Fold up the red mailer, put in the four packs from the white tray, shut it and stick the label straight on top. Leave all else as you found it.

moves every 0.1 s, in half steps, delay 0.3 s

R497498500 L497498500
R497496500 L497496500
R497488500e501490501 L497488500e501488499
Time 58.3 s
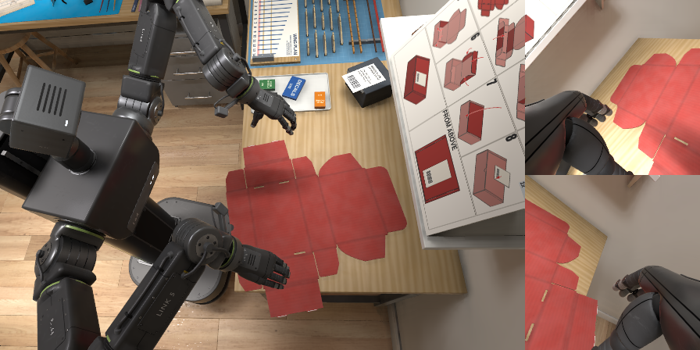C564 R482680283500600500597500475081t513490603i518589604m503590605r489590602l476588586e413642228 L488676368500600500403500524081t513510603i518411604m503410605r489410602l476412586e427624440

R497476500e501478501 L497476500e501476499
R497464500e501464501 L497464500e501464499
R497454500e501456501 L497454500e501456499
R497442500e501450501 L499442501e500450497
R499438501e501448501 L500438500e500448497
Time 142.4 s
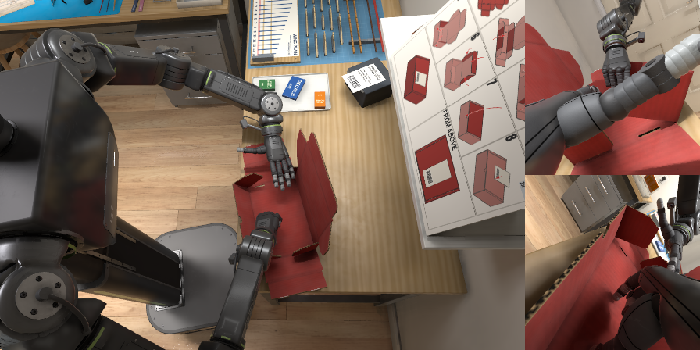C564 R483726315527596503489500599040t509504604i511575605m505537561r492534555l482533549e455659225 L482724358484586452467541585081t602499526i522379581m504376591r485378582l468397571e422660409

L494508500501502504500
hold
Lm500498498
R503516495t504506500i502494500 L499508499
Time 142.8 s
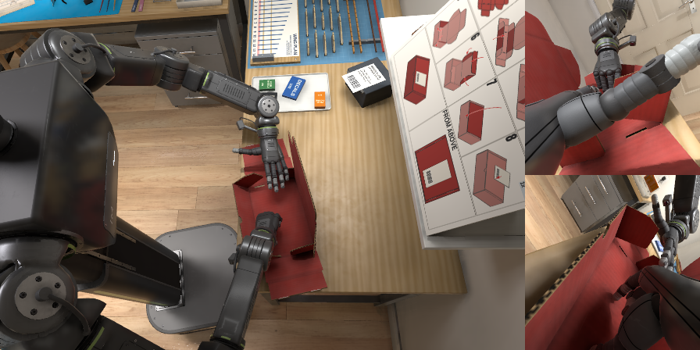C564 R483726315527596503489500599040t509504604i511575605m505537561r492534555l482533549e455659225 L479725357483586452469542586081t602499526i522379581m504376591r485378582l467395569e420661409

R503494495t504519499i503481499m500500499r500500499l501500499
R502466496500502503500t505534494i504466494m500500497r500500497l501500498
R500428500501504510500t506543486i506457486e517474483
R493400504500506516500t500490501i499510501m500500502r500500502l500500502e524464482
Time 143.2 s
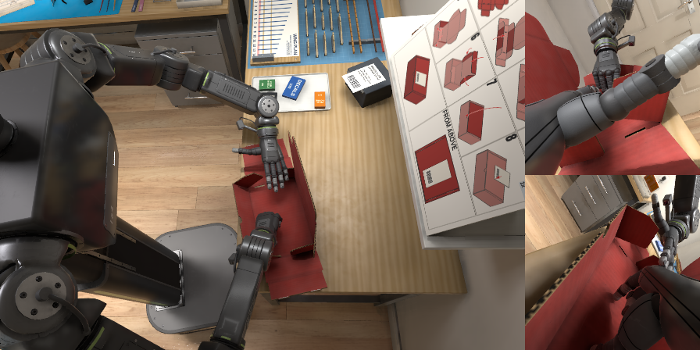C564 R483726315526596503489500599039t509504604i511576605m505537561r492534555l482533549e455659225 L478725357483586452470541586081t602499526i522379581m504374590r485378582l467395569e420661409

R474396501502510520500m500500502r500500502l500500502e513472478
R466418501502510520500m500500502e495490483
R473454500m500500502r499500501l500500501
R486482499501502507500
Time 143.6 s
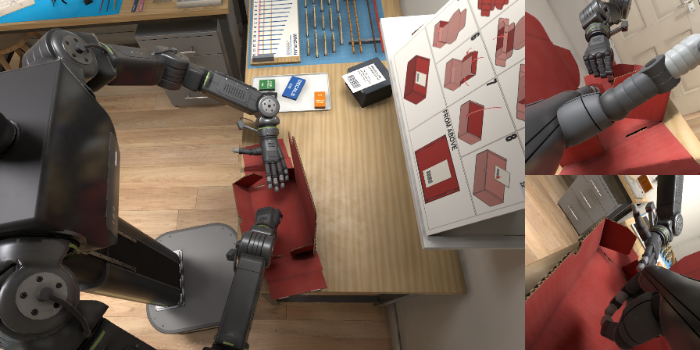C564 R483714315521598503492499600005t513527602i514552603m505537560r492534554l482533549e457656222 L479725357483586452470542586081t602499526i522379581m504374589r485378582l468395569e419661409

Ri500501501r500500501
hold
L500500500500500500500
hold
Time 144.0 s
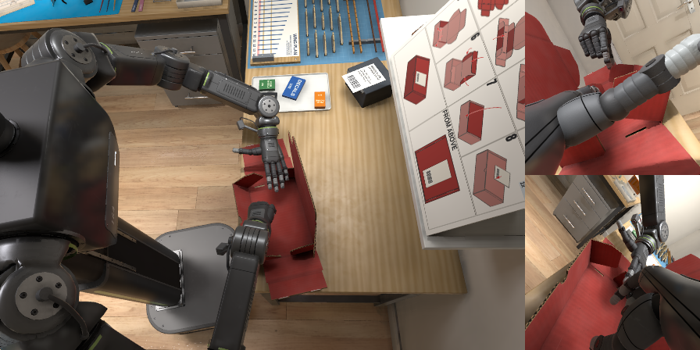C564 R478706315513599503496498600028t512511604i513567605m505537562r491534555l482533550e456655220 L479725357483586452470542586081t602499526i522379581m504374589r485378582l468395569e420661409

hold
hold
hold
R494494500501502501500 L493506498501500507500
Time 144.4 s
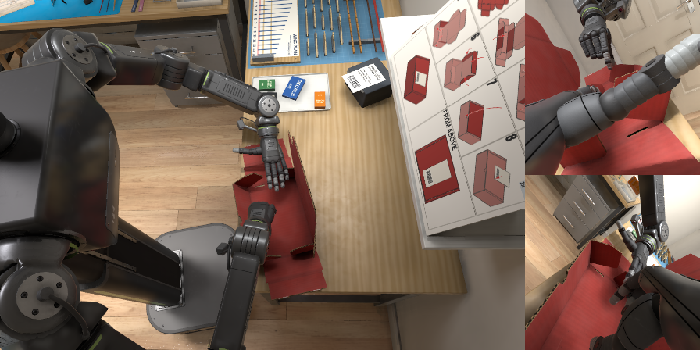C564 R478706315513599503495498600029t512511604i513568606m505537562r492534555l482533550e456655220 L479725358484586452471542586081t602499526i522379581m504374589r485378582l468397571e419661409

R485490498501504504500e485510498 L490510498501500510500
R452490494504510510500e451530490 L490510498501500510500
R418496489506516513500e412550482
R396506488510520515500e381560480
R396516488510522515500e365558486
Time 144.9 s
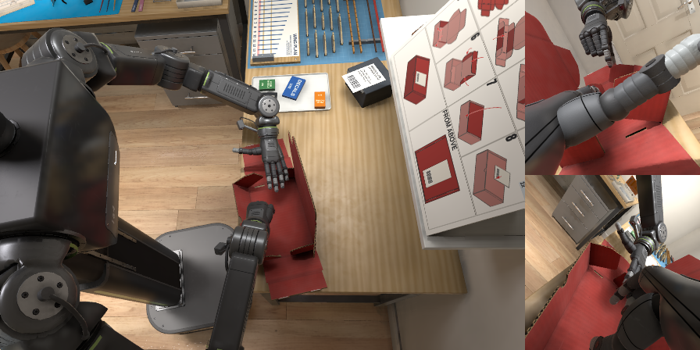C564 R477705315511599503497497600029t512511604i513568606m505537562r492534555l482533550e456655219 L478725357482586452470541586081t602499526i522379581m504374589r485378582l468395569e419661409

R422534497509522510500e368552502
R453552504510522505500e383544515
R485558510508518501500e409536527
R505554512507514499500e436530533
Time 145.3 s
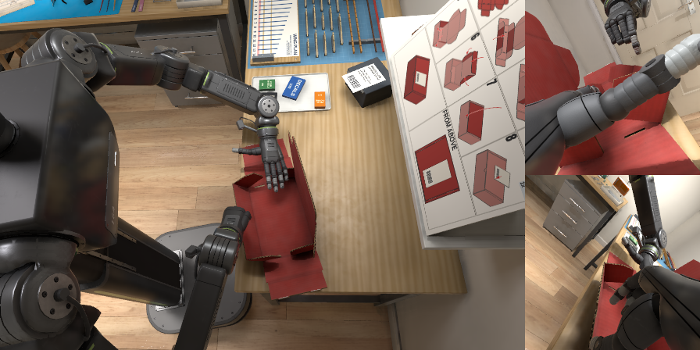C564 R459706313503600509510491599029t512511604i513568606m505537562r492534555l482533550e437664216 L478725357482586452469541586081t602499526i522379581m504374589r485378582l468395569e419661409

R526536512e465524536
R538520509e485522537
R540506510e499518533
R536502508e504514529 L496510498503500503500
